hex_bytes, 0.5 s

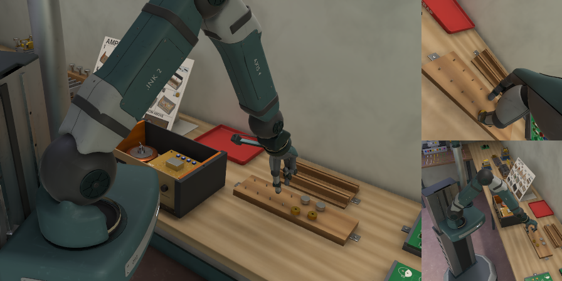R 217 620 923, 9 99 -13, 61 5 79, 18, tips 15 24 125, 16 69 125, 6 43 74. Base. Camera 722, 2 48 88, 100 -5 0

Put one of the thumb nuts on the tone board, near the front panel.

6628848EF8277D1860D27800800800800800800800800800800800800
